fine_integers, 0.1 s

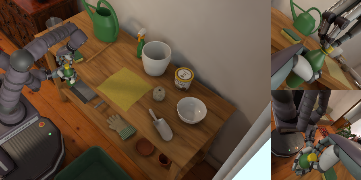R 460 -161 952, 0 2 -100, -60 80 2, 20, tips 13 21 140, 21 58 141, 4 55 141, -12 49 136, -27 52 121. L 480 -200 862, 42 -89 -19, -91 -42 -3, 6, tips 15 -24 138, 21 -47 139, 4 -42 137, -12 -47 134, -29 -68 120. Camera -29 -1220 2106, 45 43 -79, 71 -70 2
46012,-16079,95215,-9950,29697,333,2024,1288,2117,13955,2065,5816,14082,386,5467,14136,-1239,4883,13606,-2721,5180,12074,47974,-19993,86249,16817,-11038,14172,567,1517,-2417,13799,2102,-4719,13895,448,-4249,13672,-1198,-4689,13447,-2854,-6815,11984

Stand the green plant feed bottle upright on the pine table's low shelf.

45958,-16085,95124,134,31370,542,495,1695,4918,13155,1965,4117,13382,486,4364,13634,-1240,4878,13609,-2722,5176,12076,47999,-19911,86332,16921,-11068,14090,0,1800,-4079,13486,1991,-3821,13573,447,-4244,13708,-1159,-4543,13414,-2815,-6658,12025
